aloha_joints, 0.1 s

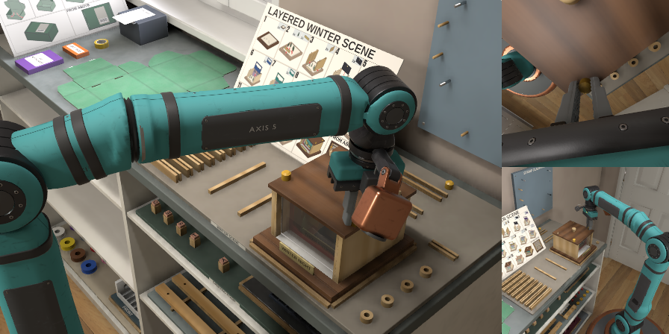R joints 7 -8 100 1 92 96, 557 -58 171, -8 2 -100, 97 -23 -8, 17. Base. Camera 61 -754 875, 33 74 -58, 91 -40 -1
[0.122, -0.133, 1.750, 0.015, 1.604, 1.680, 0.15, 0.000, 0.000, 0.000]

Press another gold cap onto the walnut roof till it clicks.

[0.121, -0.131, 1.748, 0.013, 1.609, 1.682, 0.00, 0.000, 0.000, 0.000]
